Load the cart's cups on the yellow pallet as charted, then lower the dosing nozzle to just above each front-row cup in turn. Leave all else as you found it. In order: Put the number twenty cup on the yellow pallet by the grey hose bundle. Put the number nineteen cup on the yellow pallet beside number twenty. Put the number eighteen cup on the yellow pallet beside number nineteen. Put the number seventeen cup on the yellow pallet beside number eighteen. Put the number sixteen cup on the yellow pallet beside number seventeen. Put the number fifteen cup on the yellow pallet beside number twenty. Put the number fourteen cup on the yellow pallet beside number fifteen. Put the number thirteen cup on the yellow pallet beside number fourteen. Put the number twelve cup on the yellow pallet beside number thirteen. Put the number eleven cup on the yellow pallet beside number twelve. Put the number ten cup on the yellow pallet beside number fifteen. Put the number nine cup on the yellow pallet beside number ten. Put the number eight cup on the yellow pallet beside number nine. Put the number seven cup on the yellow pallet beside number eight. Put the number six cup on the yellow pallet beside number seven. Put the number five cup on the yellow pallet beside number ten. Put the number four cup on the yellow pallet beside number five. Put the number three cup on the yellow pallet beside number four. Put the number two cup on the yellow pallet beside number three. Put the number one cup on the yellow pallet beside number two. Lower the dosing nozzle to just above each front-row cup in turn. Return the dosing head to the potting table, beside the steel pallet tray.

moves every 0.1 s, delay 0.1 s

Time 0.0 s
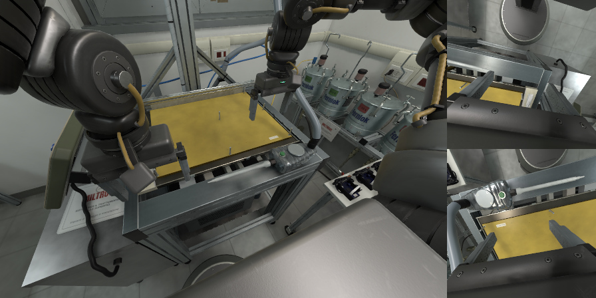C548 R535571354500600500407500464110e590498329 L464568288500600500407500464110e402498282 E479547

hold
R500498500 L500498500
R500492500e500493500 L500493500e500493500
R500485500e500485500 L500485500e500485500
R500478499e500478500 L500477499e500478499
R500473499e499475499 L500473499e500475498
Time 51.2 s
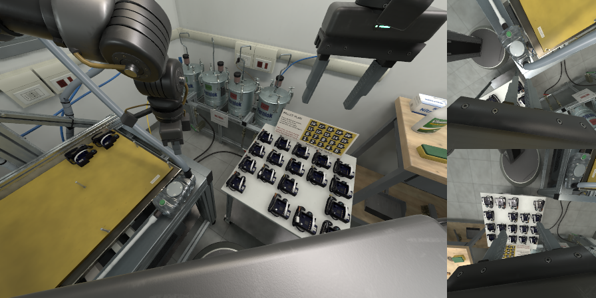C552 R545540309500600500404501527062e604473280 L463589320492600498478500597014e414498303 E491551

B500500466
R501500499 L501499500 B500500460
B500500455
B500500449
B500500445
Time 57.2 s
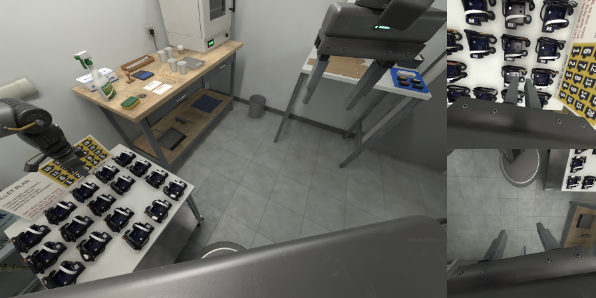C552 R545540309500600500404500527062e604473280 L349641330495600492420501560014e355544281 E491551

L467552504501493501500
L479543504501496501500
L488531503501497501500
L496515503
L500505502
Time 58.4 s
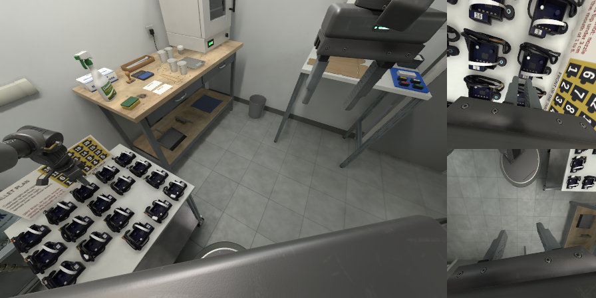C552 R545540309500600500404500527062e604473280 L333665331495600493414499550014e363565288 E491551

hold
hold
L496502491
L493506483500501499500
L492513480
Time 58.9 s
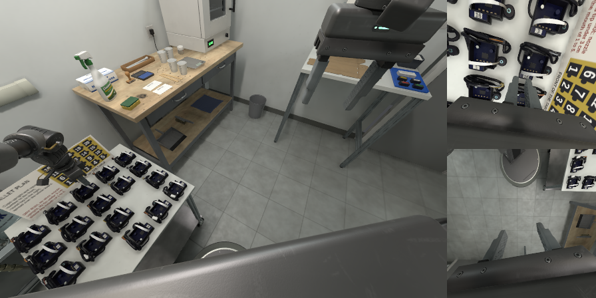C552 R545540309500600500404500527062e604473280 L333665331495600493414499550014e362565288 E491551

L494520485
L496524491
L499525498
L501523500
L500520500500500500486
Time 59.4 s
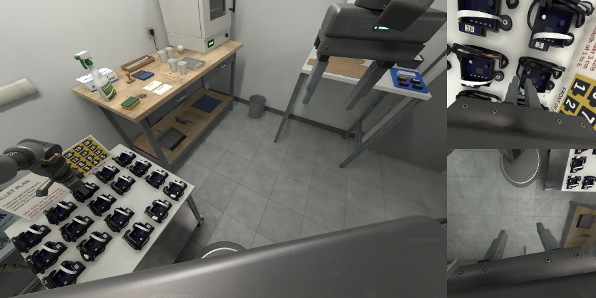C552 R545540309500600500404500527062e604473280 L330675324496600493414500551014e361571285 E491551

L500512500
hold
L500501500
hold
hold
L500489500
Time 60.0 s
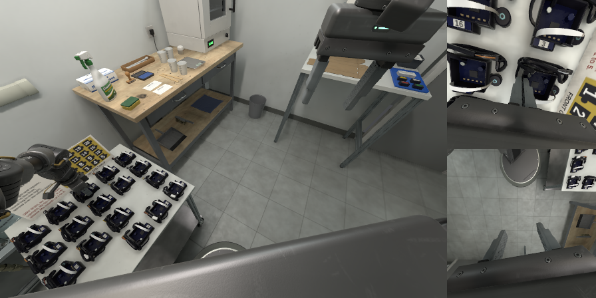C552 R545540309500600500404500527062e604473280 L330680324496600493414500551002e364576286 E491551

L500474500
L500454500500500500500
L500440499
L501430500
L502426500
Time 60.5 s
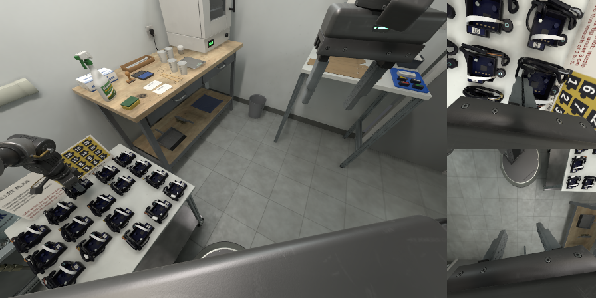C552 R545540309500600500404501527062e604473280 L330664324496600493414500551002e357563281 E491551

L509427500e490452485
L519431499499501500500
L536442499499506500500
L552455498499510500500e498467489
L564467498499513500500e504466497
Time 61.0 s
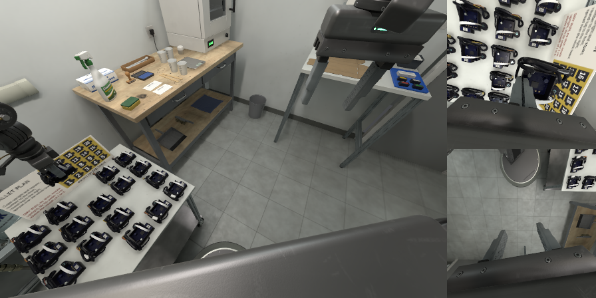C552 R545540309501600500404501527062e604473280 L338631324495600493416500554002e350541273 E491551

L569474497499513499500e508469503
L571477498499512499500e511474509
L572478498499512499500e516474515
L572478498500513499500e520475519
L573479498500513499500e525475523
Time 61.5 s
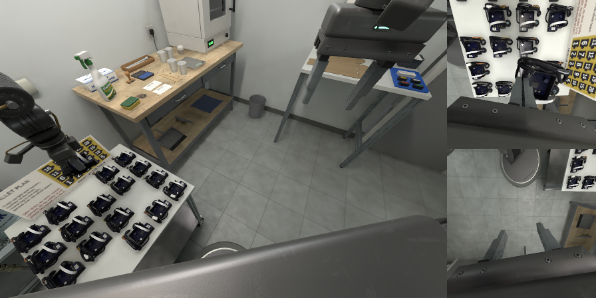C552 R545540309500600500404501528062e604473280 L371617323493600494429500571002e354527274 E491551

L572479497499512499500e532471526
L573478497499512500500e537470528
L572478498499512500500e539474528
L572478498500513499500e543477528
L572479498499513499500
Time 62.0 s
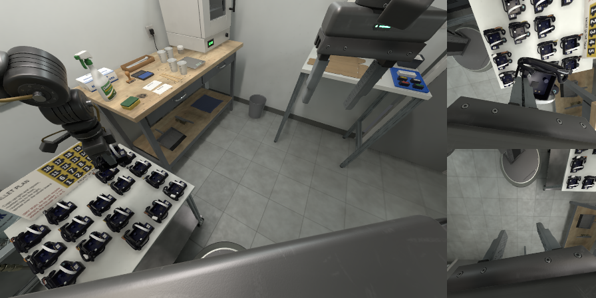C552 R545540309500600500404501527062e604473280 L406605322492600496446499584002e370513287 E491551

L572479497499513499500
L572479497500512500500
L572478498500512500500e557479520
L569479498500512500500e557480515
L563481498499511499500e552484511
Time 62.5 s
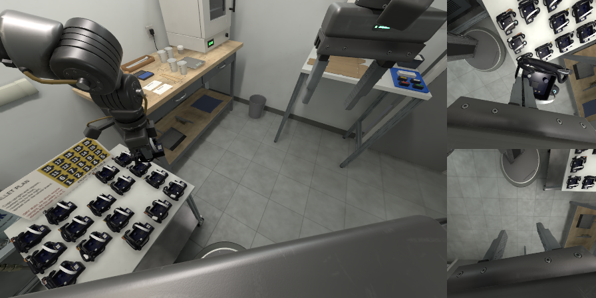C552 R545540309501600500404501528062e604473280 L442595320491600497466500594002e395503299 E491551

L548486498500509499500
L532491499500506499500
L516496499
hold
L500499500500500500500
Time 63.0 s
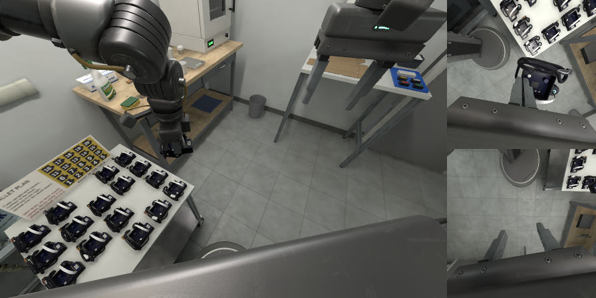C552 R545540309500600500404500527062e603473280 L463589320491600498479500598002e413498302 E491551

hold
hold
hold
hold
L499500499
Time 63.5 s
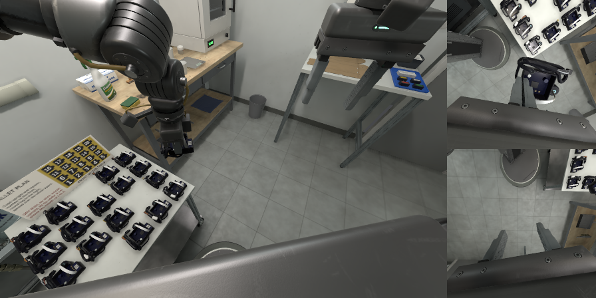C552 R545540309500600500404500527062e604473280 L463589320491600498479500598002e414497302 E490551

hold
hold
hold
B500500501
B500500505
B500500512
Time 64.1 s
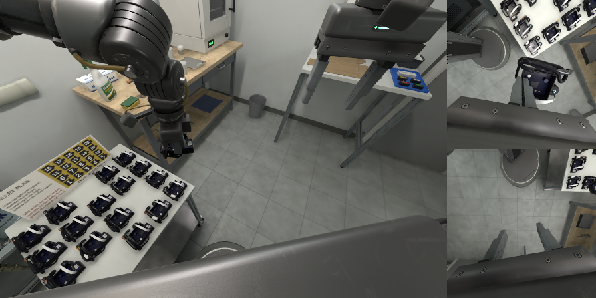C552 R545540309500600500404500527062e604473280 L463589319491600498479500598002e414497302 E491551

B500500520
B500500526
L498500500 B500500532
R499500500 B500500537
R499500500 B500500544
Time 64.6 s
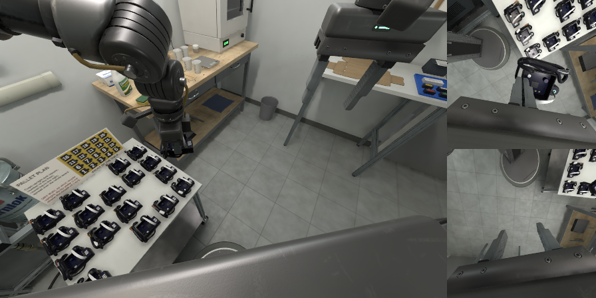C552 R545540309500600500404500527062e605473278 L463589319491600498479500598002e415497303 E491551

B500500549
B500500554
L499499499 B500500558
L499499499 B500500563
B500500568
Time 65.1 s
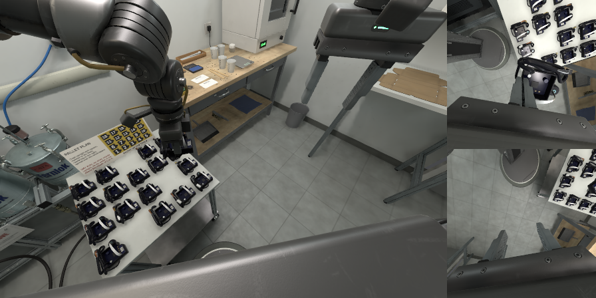C552 R545540309500600500404500527062e605473277 L463589319491600498479500598002e416497304 E491551

B500500571
B500500574
R499500500 B500500577
B500500580
L499500499 B500500581
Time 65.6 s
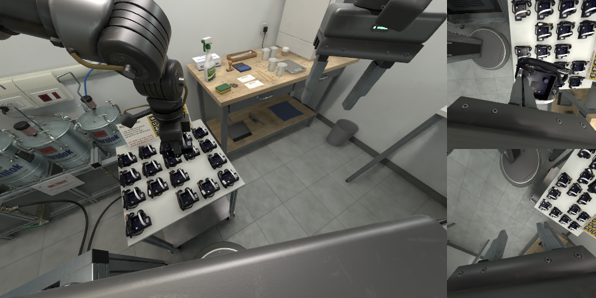C552 R545540309500600500404500527062e605473277 L463588319491600498479500598002e416497305 E490551

R499499499 B500500582
B500500583
B500500584
B500500584
B500500583
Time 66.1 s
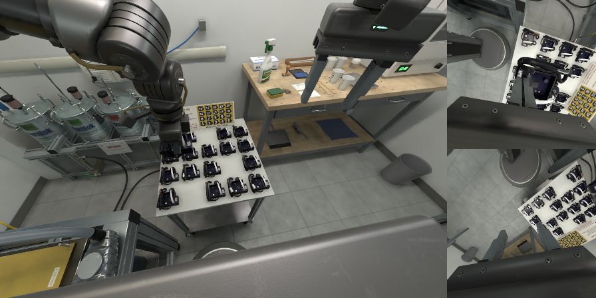C552 R545540309500600500404500527062e605473277 L463589319491600498479500598002e416497305 E491551

B500500581
B500500580
B500500577
B500500574
B500500572
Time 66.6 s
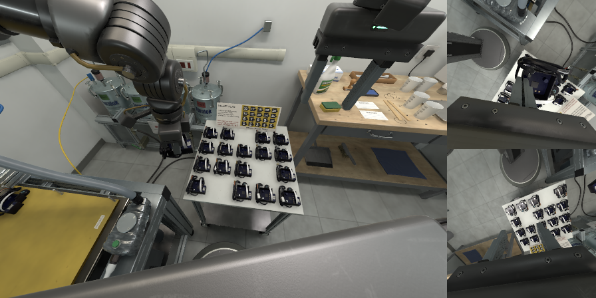C552 R545540309500600500404501527062e605473277 L463589319492600498479500598002e416497304 E491551

B500500569
B500500564
B500500560
R501500499 L501499500 B500500555
B500500549
